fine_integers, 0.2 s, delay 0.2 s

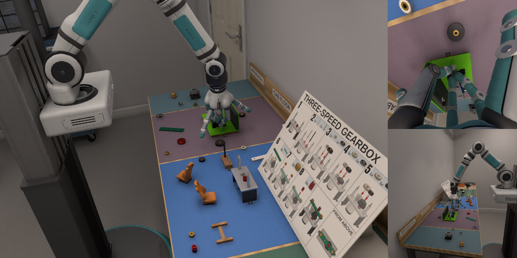R 549 42 65, 5 18 -98, -38 91 15, 9, tips 0 -13 147, 113 -36 129, 8 10 147, -8 10 146, -111 -36 131. Base. Camera 313 -1048 709, 10 85 -52, 98 -18 -11
54935,4161,6493,-5794,29923,2568,926,0,-1251,14670,11261,-3642,12891,762,998,14673,-770,1026,14626,-11079,-3631,13102,0,0,0

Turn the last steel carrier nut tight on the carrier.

54905,4109,5612,993,30851,2885,0,0,-462,14634,11205,-3640,12943,598,858,14659,-336,439,14748,-11248,-3703,12913,2,-4,-3
